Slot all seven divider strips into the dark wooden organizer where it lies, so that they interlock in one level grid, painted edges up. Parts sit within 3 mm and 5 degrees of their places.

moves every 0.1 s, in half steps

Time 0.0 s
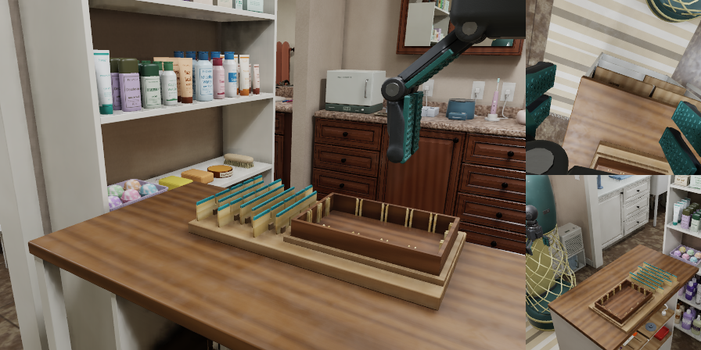C517 R535522319500600499414500551112e558436205

R498502501
B503500505
B510500517
B519501534
R501506511 B527501549
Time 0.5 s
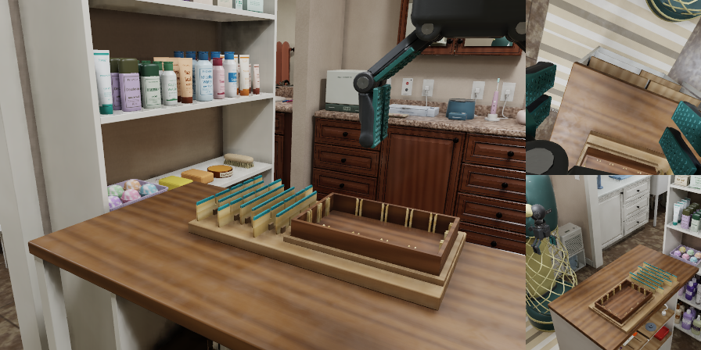C517 R532522335500600500410500544112e562437218

R499504512 B533502559
B537502566
R494500502 B538502568
B536502565
B532502557
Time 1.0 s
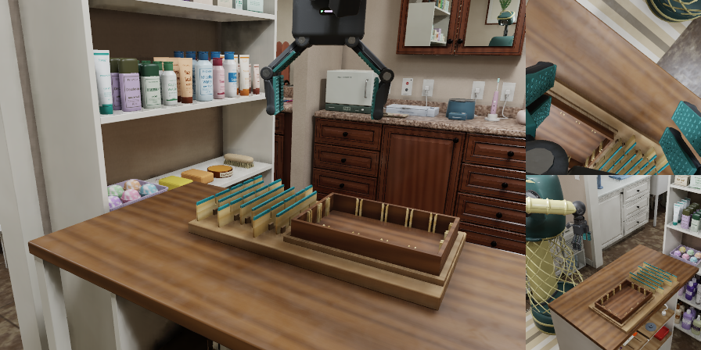C517 R515522381500600499403500524112e570436278

B525501544
R499498492 B517501529
hold
R501498492
hold
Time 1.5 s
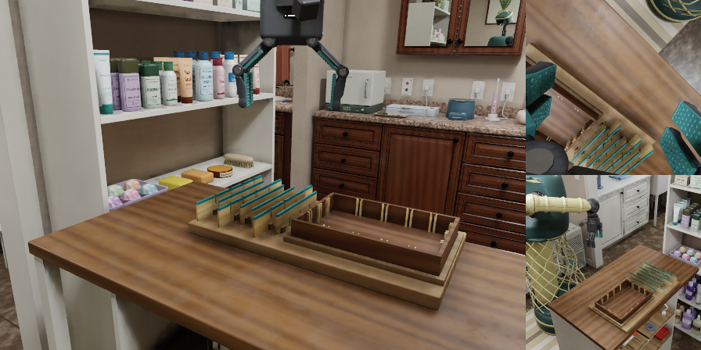C517 R506522398500600499401500515112e570436301

R500502498
hold
hold
hold
hold
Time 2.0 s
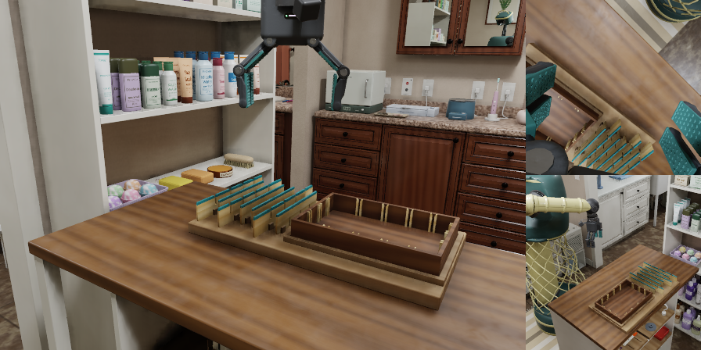C517 R506522398500600499401500515112e570436301

hold
R498502504
R504506522500502500500
R513510543500504500500
R523518578500514500500e478482557
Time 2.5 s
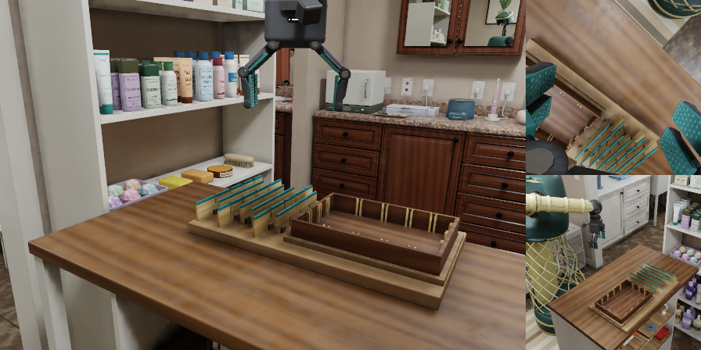C517 R508523404500600499402500518112e568435304

R532524603500522500500e472482576
R537526617502528500500e465482584
R537524619502530500500e462488589
R538524621502530500500e460496591
R535524619504530500500e460502589
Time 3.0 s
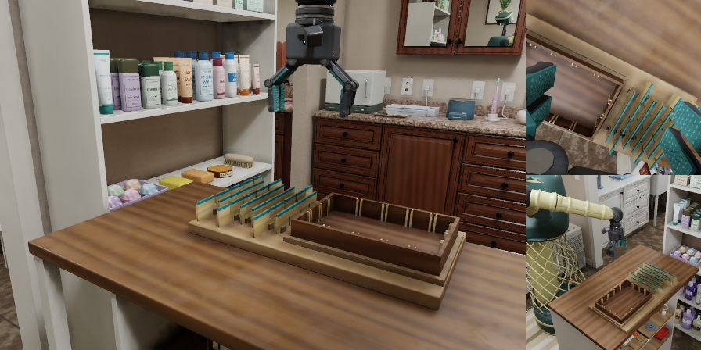C517 R518530435499600498410500543112e559432328

R532524607504526498500e464506576
R528520591504520498500e467510568
R519514564502512500500
R512508539
R506502517
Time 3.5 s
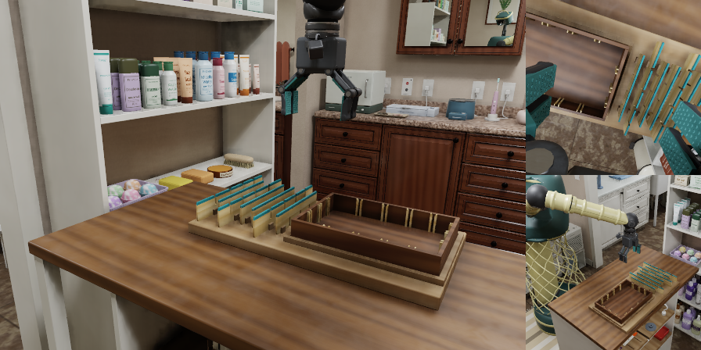C517 R524534454499600499416500554112e551435345

R501500506
hold
hold
R495520511502500500460
R489542523502500500460
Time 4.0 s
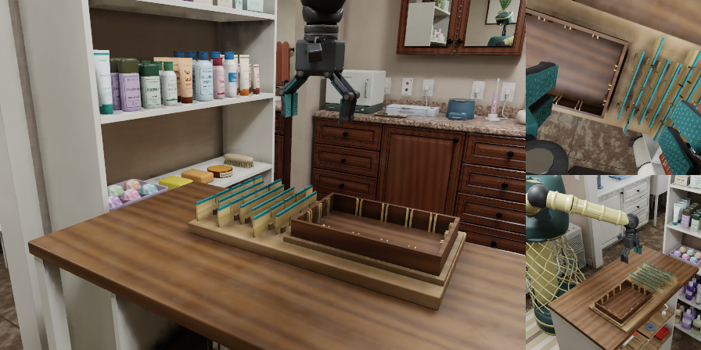C517 R523536456500600500416500554102e550435346

R480568538500500500460e479526549
R473584551500502498460e473538563
R472594555500502500460e467544568
R470592556502500500462e463546568
R471586551502500500500e465548562
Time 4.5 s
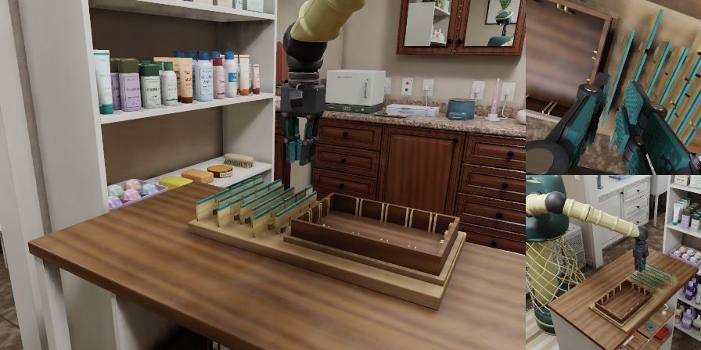C517 R517558469500600499416500554019e542446363

R475578545e468544554
R482560534e476532537
R488538521e484518522
R493516511e495508507
hold
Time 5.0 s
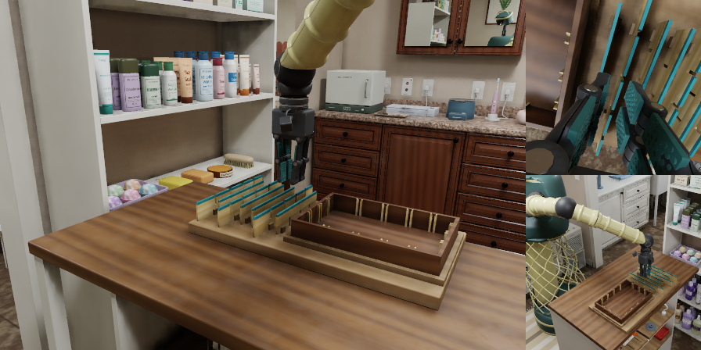C517 R514570476500600500416500555019e536455373

R498500500
hold
hold
hold
R489516493
R481534488
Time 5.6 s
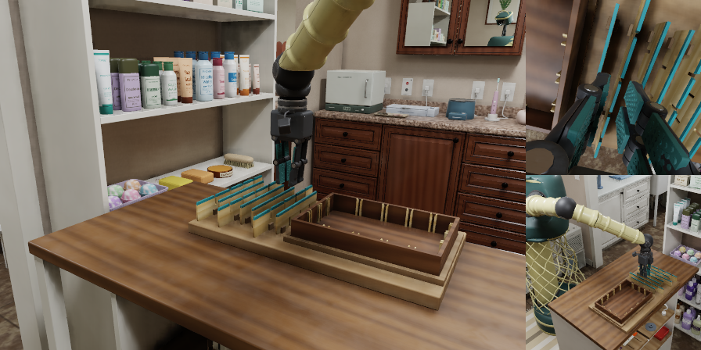C517 R512572475500600500416500555019e536455373

R476548487
R481552490498500500500
R489554493e495522513
R498552498e499526510
R500546498e499518506
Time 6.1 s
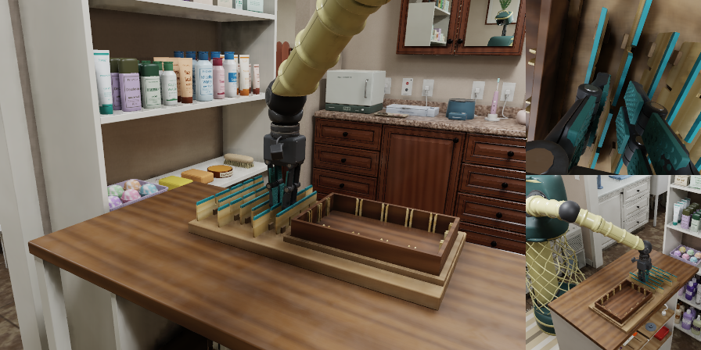C517 R509585473500600499416500555019e535461376

R498534500e498514504
R498518500
hold
hold
R498500500500500500481
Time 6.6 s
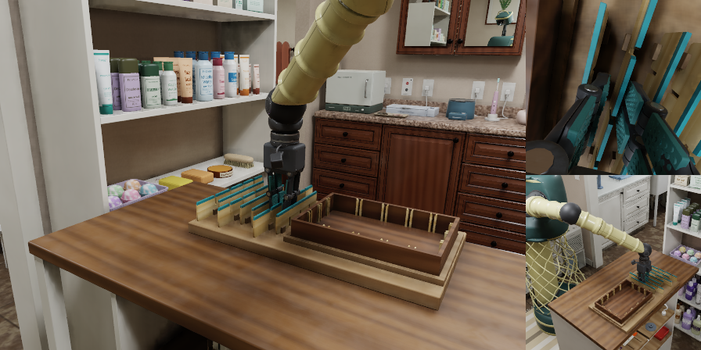C517 R509588473500600499416500555019e534464377

hold
hold
hold
hold
hold
R500480500
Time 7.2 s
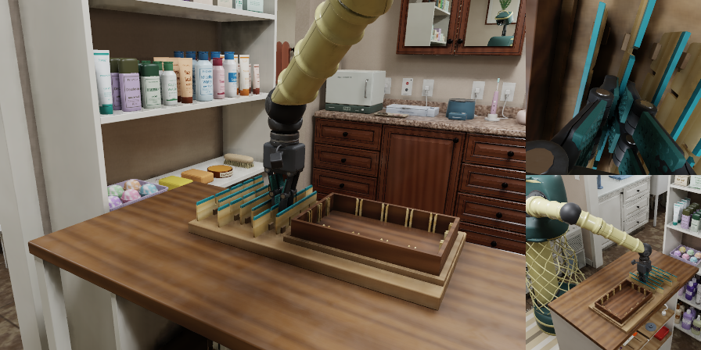C517 R509588473500600499416500555003e534464378

R502454498
R510424497500502500500e513450472
R521412492500510498500e520450466
R549430489500536500500
R574466482500564500500
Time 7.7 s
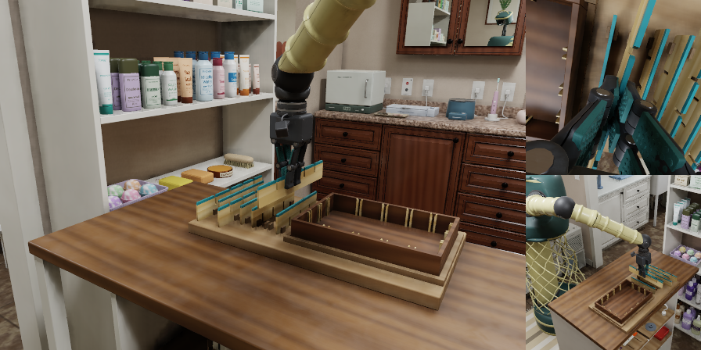C517 R514570472500600500423500564003e538454371

R586492480500580500500
R586500480500586500500e519484474
R584500481500588500500e519488476
R582500481500586500500e516488478
R584500481500586500500e514488480
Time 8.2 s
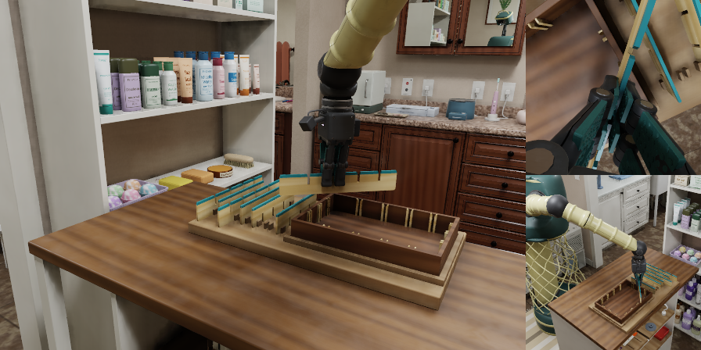C517 R538569467500600500491500600003e543450364

R582504481500584500500e512490483
R579508483500578500500e510492483
R577510483500568498500e511498487
R557508486500542498500e509500491
R537506490500520500500
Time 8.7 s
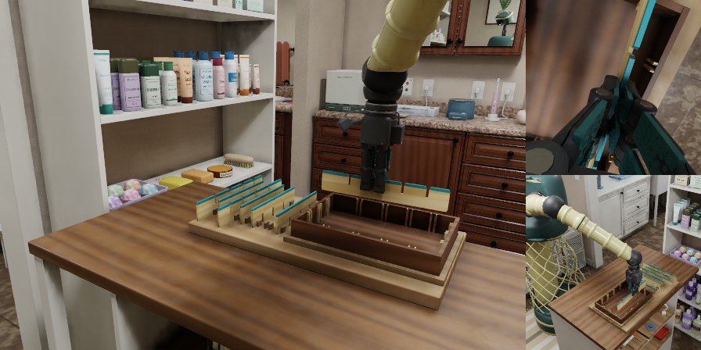C517 R557571463500600500551500586003e547450361

R515504494
hold
R498500500500500498500
hold
hold
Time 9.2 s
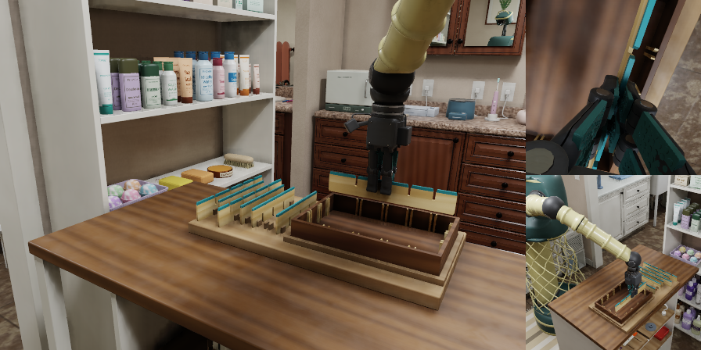C517 R560571462500600500555500583003e547451360

hold
hold
hold
R496500500
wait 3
R498510498498500496500
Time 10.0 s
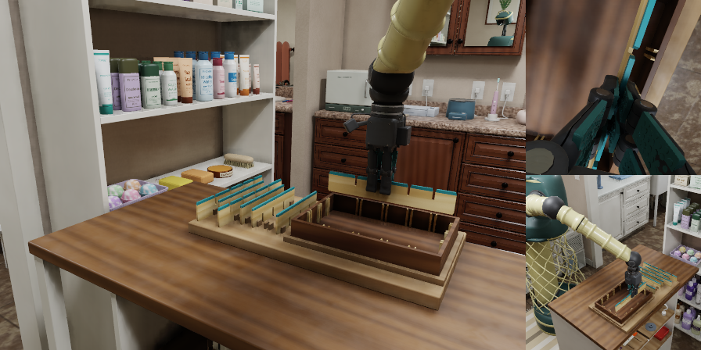C517 R560571462500600500555500584003e547451361

R498520496495500492500
R498524498
R498520500
R498516500
R496512502
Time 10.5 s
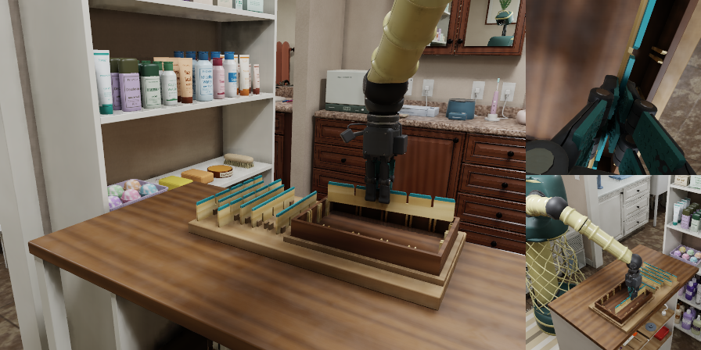C517 R560577461503600497555500584003e544452364

R494512503502500502500
R496514500503500506500
R502520498503500506500
R502528498502500504500
R500532498e508516497
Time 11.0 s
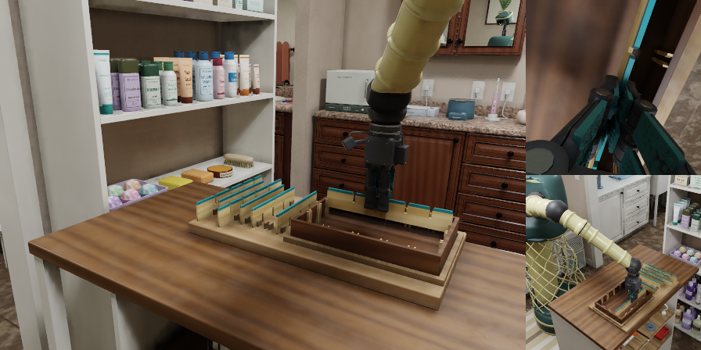C517 R560581462500600499555501584003e546456364

R498532498
R498528498
R498520500
R500512500
hold
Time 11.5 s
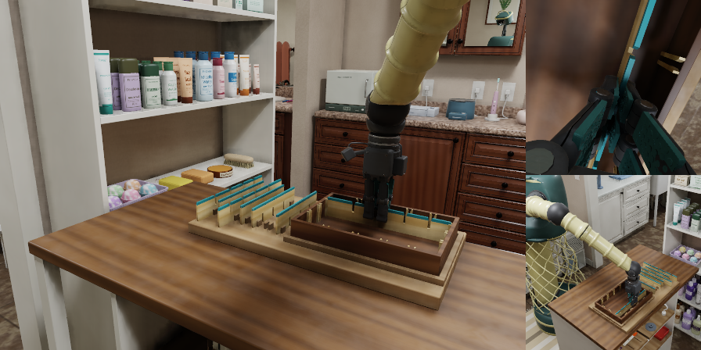C517 R560587461500600500555501584003e546460365

hold
R500506500500500500513
hold
hold
hold
